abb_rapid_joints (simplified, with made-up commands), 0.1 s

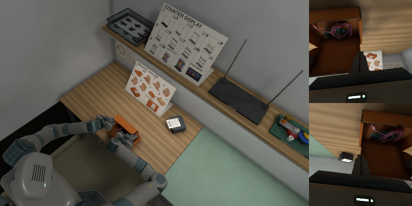R joints 63 17 -88 114 14 -98 92, 640 3 957, 76 -2 -65, 4 100 1, 2. L joints 26 30 -38 126 5 -91 49, 640 204 958, 76 4 -65, -6 100 -1, 2. Torso joints 791. Base. Camera 145 -397 2308, 49 30 -82, 64 -76 11
T_ROB_R: MoveAbsJ [62.9,16.5,-88.5,113.5,13.8,-98.5,92.1], v10, fine, tool0;
T_ROB_R: g_MoveTo 2.3;
T_ROB_L: MoveAbsJ [26.2,30.0,-38.3,125.9,5.3,-90.7,49.3], v10, fine, tool0;
T_ROB_L: g_MoveTo 2.3;
Set_torso [791.4];
Set_base [0.0,0.0,0.0];

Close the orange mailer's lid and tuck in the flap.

T_ROB_R: MoveAbsJ [60.5,16.6,-93.0,115.2,3.2,-99.5,95.4], v200, fine, tool0;
T_ROB_R: g_MoveTo 3.5;
T_ROB_L: MoveAbsJ [20.6,31.2,-39.8,127.6,-4.3,-83.4,51.8], v300, fine, tool0;
T_ROB_L: g_MoveTo 3.5;
Set_base [0.1,0.1,0.0];
